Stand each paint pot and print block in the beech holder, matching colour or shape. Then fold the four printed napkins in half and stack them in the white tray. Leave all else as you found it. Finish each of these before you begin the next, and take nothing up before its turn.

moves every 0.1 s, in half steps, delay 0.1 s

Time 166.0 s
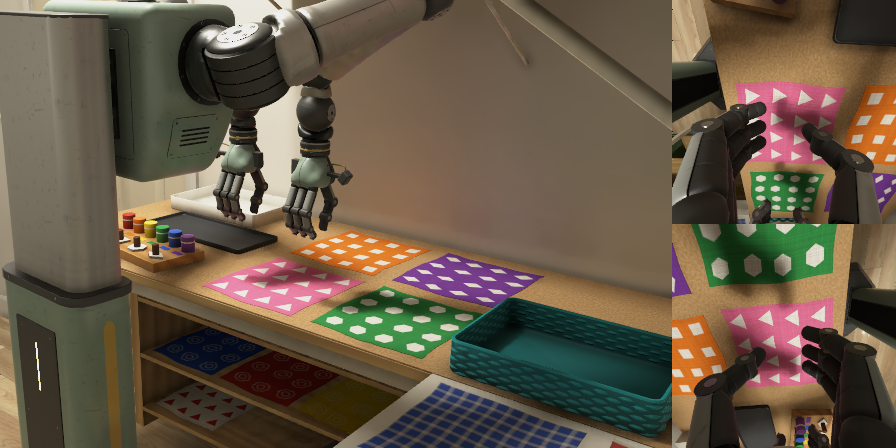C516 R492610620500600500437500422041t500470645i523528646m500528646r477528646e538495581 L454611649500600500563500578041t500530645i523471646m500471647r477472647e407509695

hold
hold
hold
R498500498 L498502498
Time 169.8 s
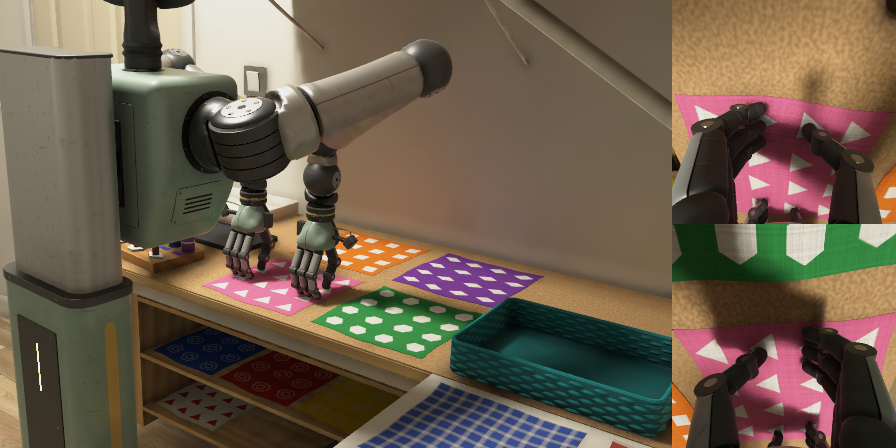C516 R494644624499600499439498421039t500471644i523529646m500528646r477528646e539528584 L458645652498600498560503580041t500530644i523471646m500471647r477472647e409542695

Lt500501501
Lr500500499
Rt500496502 Lm500500499
Rt500499501i500499500m500499500r500499500 Lt500499501i500501501m500502500r500502500
R497508496t500504501i500496500m500495500r500495500 Lt500496500i500504500m500505500r500504500
R497506496 Lt500495500i500505500
R497504496i500496500m500496500r500496500 Li500506500m500505500r500505500
Rt500499500i500496500m500496500r500496500 Lt500495500i500505500m500505500r500504500
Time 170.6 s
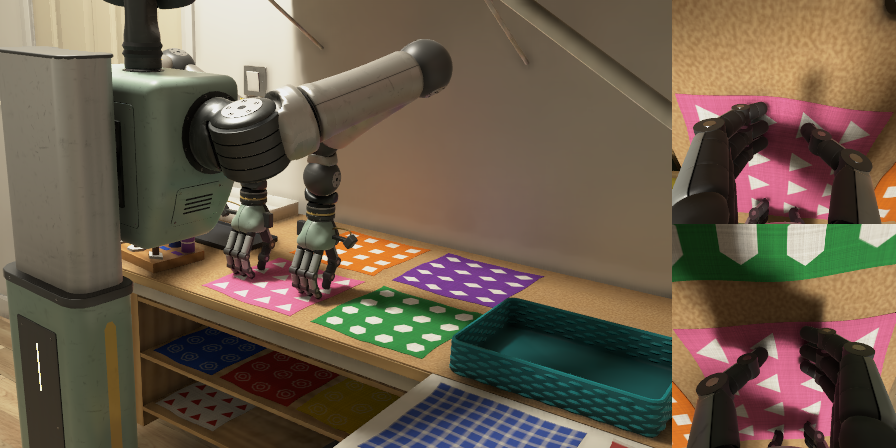C516 R495644624499600499439498421035t500472645i523526646m500525646r477525646e539528584 L458645652498600498560503580036t500528645i523473647m500475647r477475646e409541695

Rt500499500i500496500m500496500r500496500 Lt500495500i500506500m500505500r500504500
Ri500496500m500496500r500496500 Li500506500m500505500r500504500
Ri500496500m500496500r500496500 Lt500494500i500506500m500505500r500504501
Ri500496500m500496500r500496500 Li500506500m500505500r500504501
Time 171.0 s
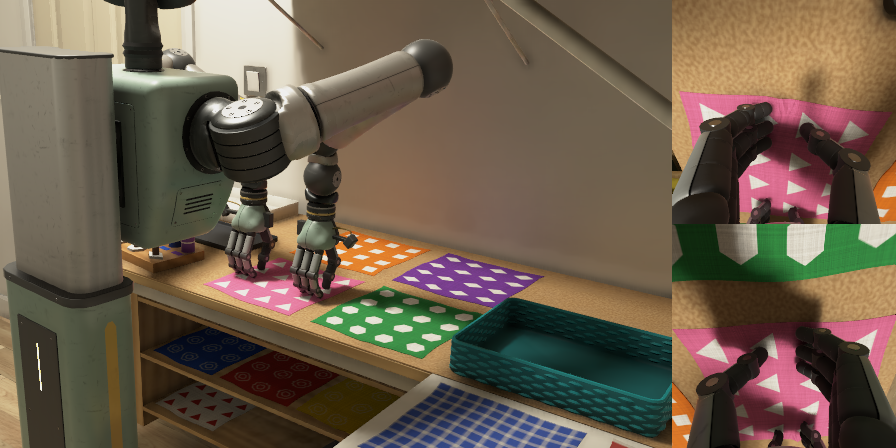C516 R494644624498600498439498421031t500472645i523522646m500521646r477521646e539528584 L458645652498600498560502580029t500528645i523478647m500481647r477479646e409541695

Ri500496500m500496500r500496500 Li500507499m500505500r500505500
Ri500496500m500496500r500496500 Lt500493499i500507499m500505500r500506499
Ri500496500m500496500r500496500 Li500506499m500505500r500506499
Ri500496500m500496500r500496500 Lt500493499i500505500m500505500r500505500
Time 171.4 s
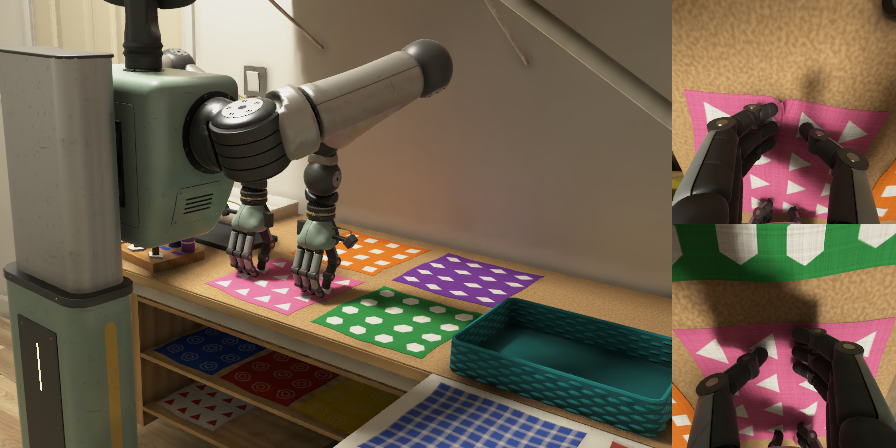C516 R494644624498600498439497421027t500472645i523517646m500516646r477516646e539528584 L458644652499600498560502580023t500527646i523485647m500486647r477485647e409541695

Ri500496500m500496500r500496500 Li500505500m500505500r500505500
Ri500496500m500496500r500496500 Lt500493499i500505500m500506500r500505500
Ri500496500m500495500r500495500 Li500505500m500506500r500505500
Ri500496500m500495500r500495500 Lt500493499i500505500m500506500r500505500
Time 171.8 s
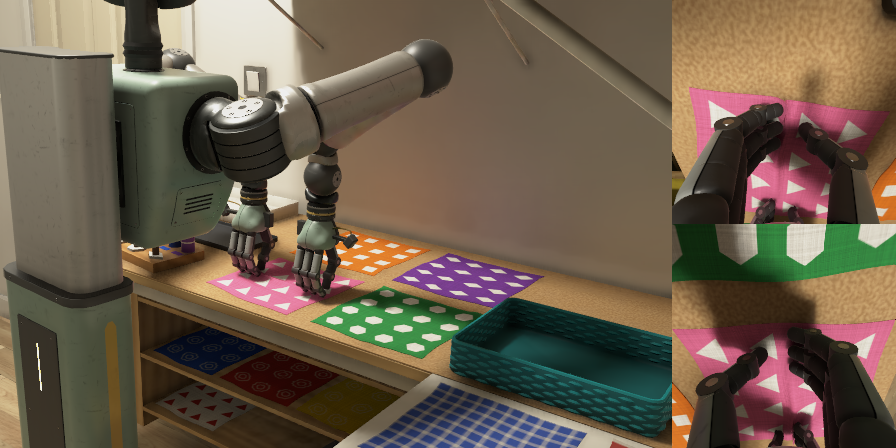C516 R494644624498600498439497421022t500472645i523512646m500512646r477512646e539528584 L458644652499600498560502580016t500526646i523491647m500492647r477491647e409541695

Ri500496500m500495500r500495500 Lt500493499i500505500m500506499r500505500
Ri500495500m500495500r500495500 Li500505500r500505500
Ri500495500m500495500r500495500 Lt500493500i500505500r500505500
Ri500495500m500495500r500495500 Lt500493499m500502500
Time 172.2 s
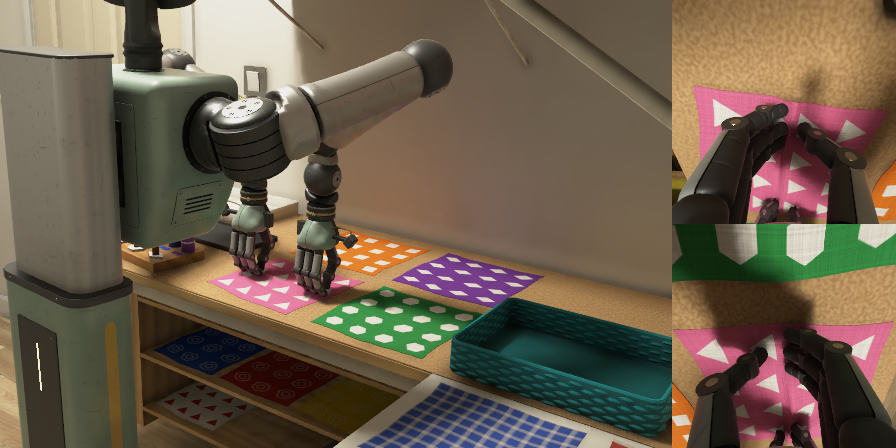C516 R494644624498600498439497421017t500472645i523508646m500506647r477506647e539528584 L458644652499600498560502580008t500524646i523496647m500498647r477496647e409541695

Ri500495500m500496500r500496500 Lt500492499
Ri500495500m500497500r500497500
Rt500509498i500496498m500496498r500496498 Lt500492499
Rt500520494i500491495m500491495r500491495 Lt500492499
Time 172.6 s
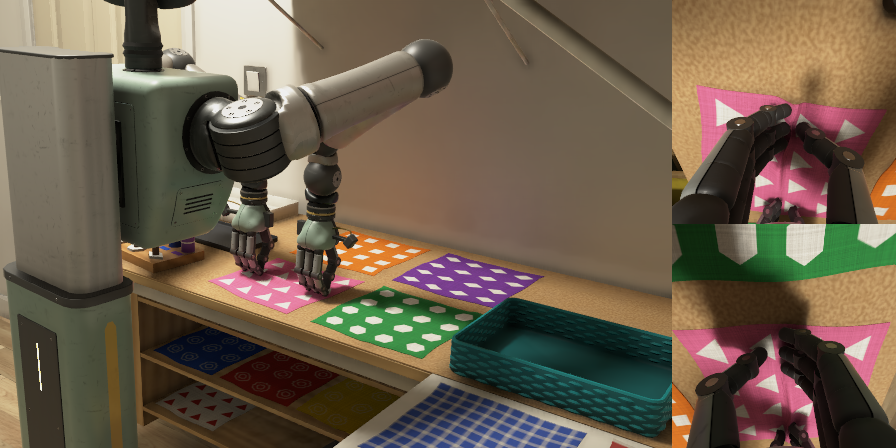C516 R494644624498600498439497421012t500471645i523503647m500501647r477501647e539528584 L458644652499600498561502580005t500523646i523499647m500500647r477499647e409541695

R497504496t500527490i500488493m500488493r500488493 L495504497t500492499
Rm500490495r500490495 Lt500491499
R498498498t500516494i500493498 L495502495t500492499
R498496498 Lt500492499
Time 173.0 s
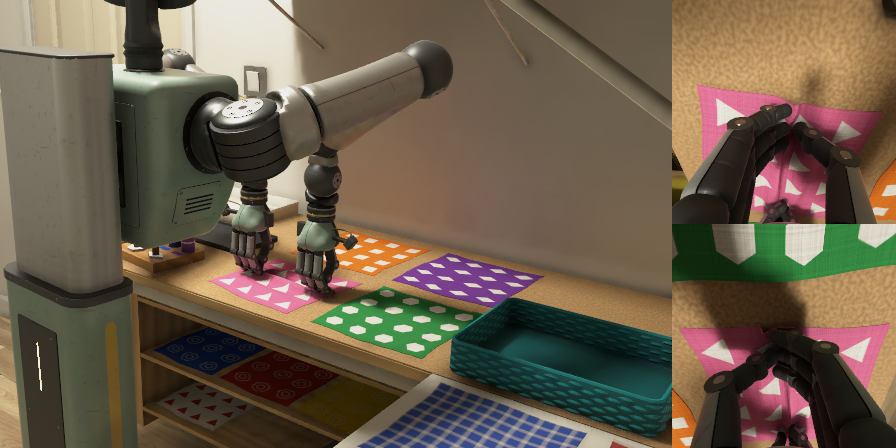C516 R494644624498600497439497421000t500486641i523492641m500498644r477490641e539528584 L459644652499600498561503580002t500519646i523499647m500500647r477499647e408541695

R500498498t500514494i500497500m500489495r500499500 Lt500492499
Lt500491499
Rt500514494 Lt500492497i500503499m500503499r500503499
Rt500493504i500512506m500501501r500512507 Lt500482492i500508497m500509496r500507497
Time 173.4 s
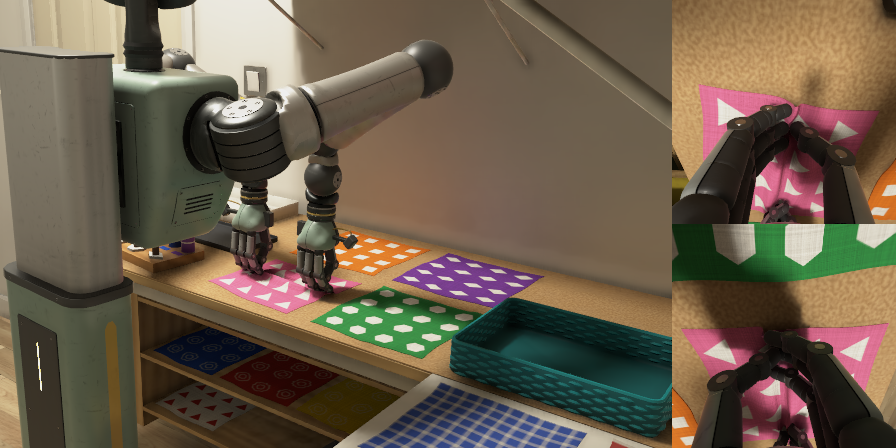C516 R494644624498600497439496421000t500488641i523488641m500499646r477488640e539528584 L458644652498600498561503580000t500516647i523500647m500498647r477500647e408541695

Rt500497504i500512506 Lt500474486i500512494m500514493r500511494
Rt500499503r500510505 Lt500472485i500511494m500516492r500511494
R500498498t500503501 L500498498500500500500
Rt500504500 Lt500477487i500503498
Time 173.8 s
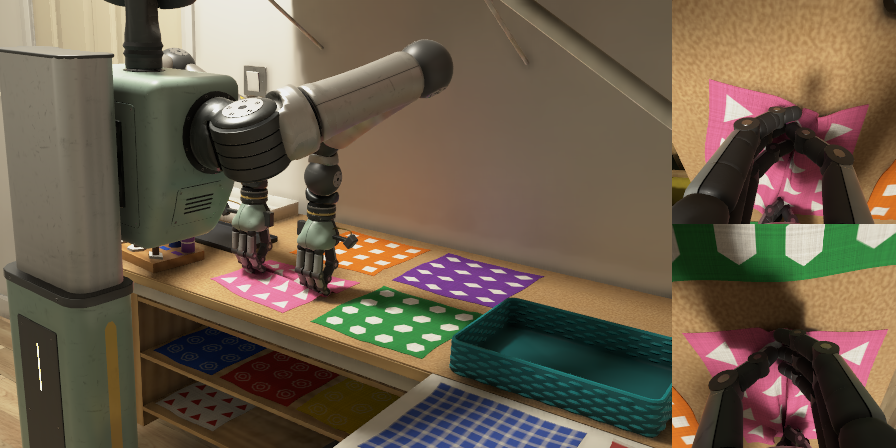C516 R494644624498600497439496421000t500484645i523499646m500500647r477499647e539528584 L459644652498600498561503580000t500509644i523510642m500495648r477508643e408541695

Rt500505500 Lr500503498
Rt500506500 Lt500486491
hold
Rt500507499 L498502498
Rt500507499 Lt500487492
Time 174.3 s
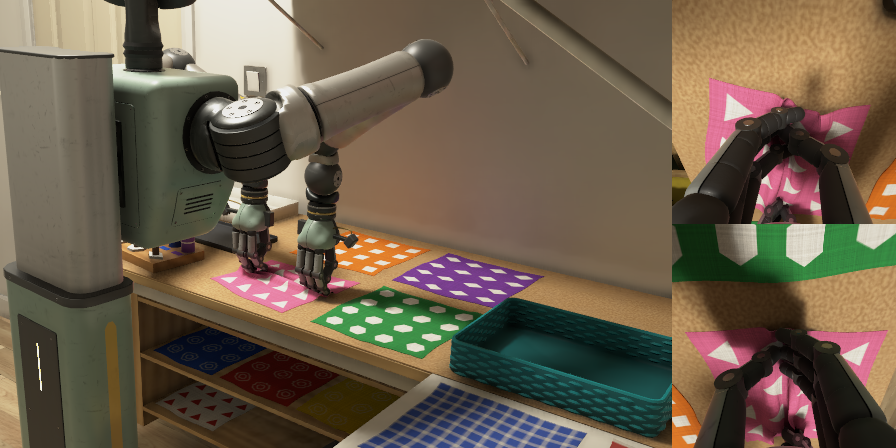C516 R495643624498600497439497421000t500488646i523500646m500503648r477500647e539527584 L459644652498600498561503580000t500502640i523512640m500493649r477512640e408541695

R498502498t500507499
Rt500508499
Rt500508499
Rt500507497i500498499m500494497r500498499
Rt500517492i500493497m500489495r500493497 L498500498
R495500497t500525485i500489494m500484492r500489494 L498498498
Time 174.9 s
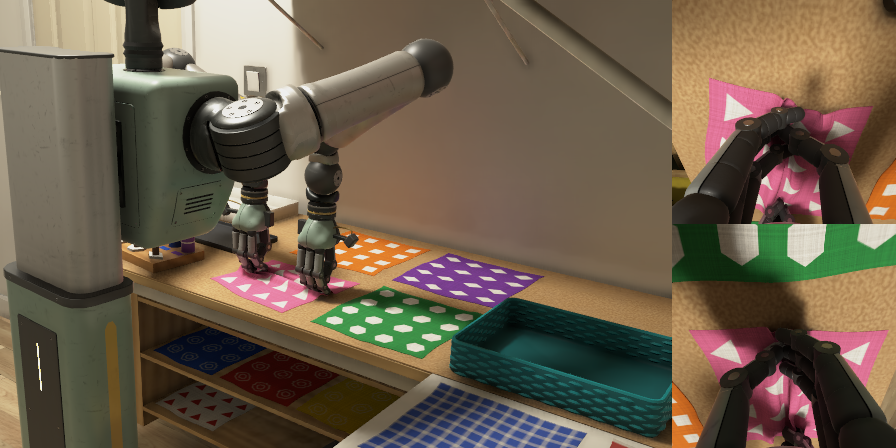C516 R495643624498600498439497421000t500491647i523499646m500505648r477499646e539527584 L459644652498600498561503580000t500502640i523512640m500493649r477512640e409541695

R497496496t500527483i500489494m500482491r500489494 L498494498
R498490498t500524485i500493496r500493496 L498488500
R498484498r500497498 L498484500
R498482498i500499500 L500484498
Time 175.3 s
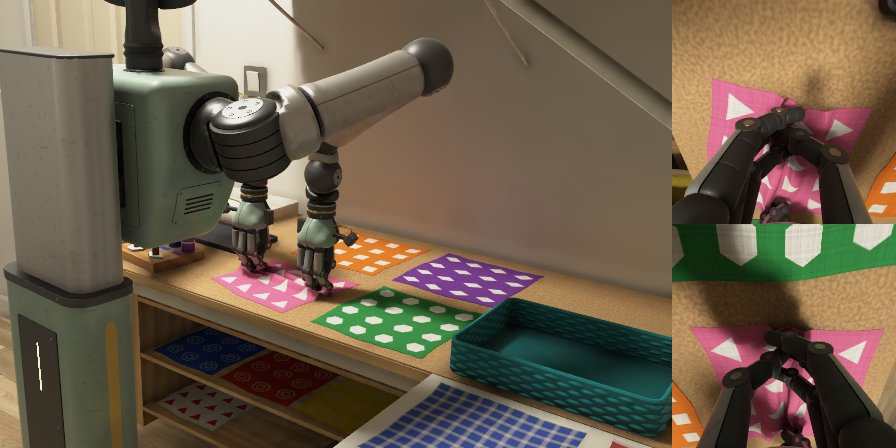C516 R494642624498600497439496421000t500498643i523488640m500509649r477488641e539527583 L458642652498600498561503580000t500502640i523512640m500493649r477512640e408540695

R500484498 L500484498
R500484500 L500484498
R500484500 L498484498
R498484500t500495502i500516506m500496498r500517507 L498484500e499484496
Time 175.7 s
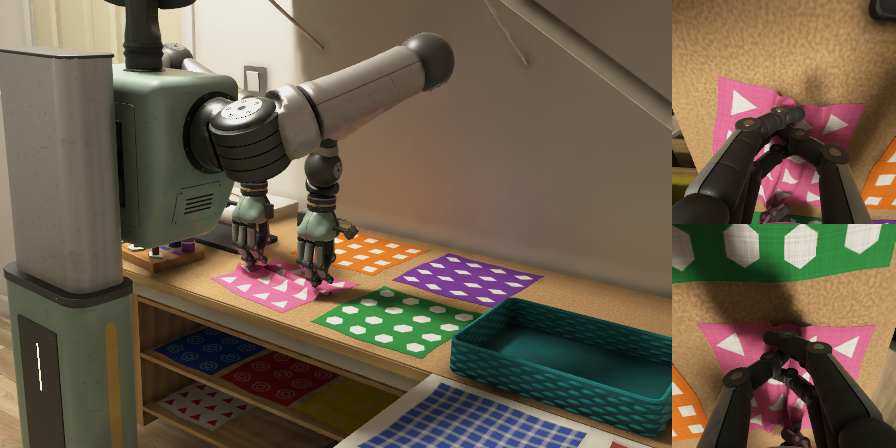C516 R494639624498600497439496420000t500498643i523488641m500509649r477487640e539525582 L458639652498600497561503580000t500502640i523512640m500493649r477512640e407538695

R498486498t500495501 L498486500e499480496
R498490498t500495501 L500490498e503478493
R500492498t500499500r500505502 L500492498e503480493
Rt500502499m500496498r500501500 Le503490495
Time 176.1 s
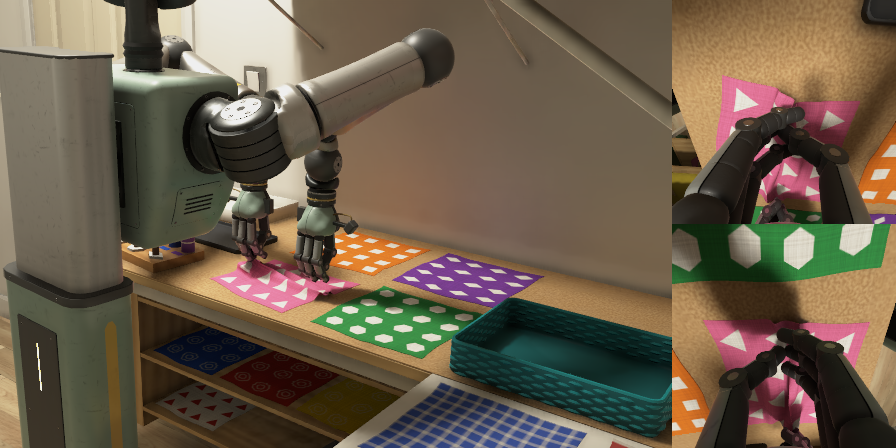C516 R494636624498600497439496421000t500493645i523502646m500508648r477503646e538523581 L458637652498600498561503580000t500502640i523512640m500493649r477512640e407534694

Rt500503499i500500499
Rm500496498
Rt500503499i500499500
hold
hold
hold
Rt500502499
hold
hold
hold
hold
hold
Rm500496498
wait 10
Rm500496499
hold
Rt500501499
hold
hold
Rt500502499r500499500
Rt500501499i500501500m500498498r500501500 Lt500488493i500499501m500518491r500498501
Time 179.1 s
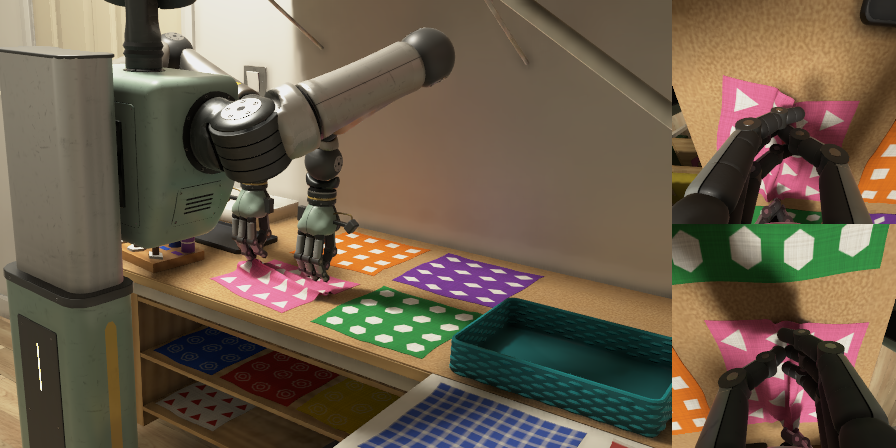C516 R494636624498600497439496421000t500493644i523502646m500508648r477503646e539523581 L459636652498600498561503580000t500502640i523512640m500493649r477512640e407532694

R496500499t500492500i500510501m500507499r500510501 L498500498t500499498i500487504m500506496r500487504
R496502499t500480501i500518501m500518500r500523501 L498502498t500516503i500474506m500490497r500475506
R496504499502502500500t500474501i500529500m500522500r500526500 L500504498502502500500t500520504i500471505m500484499r500471505
R495506497t500476500 L500506500t500522505m500487499
R493506497502502498500t500485499m500513499r500513499 L500506500t500517502i500483501m500487499r500482501
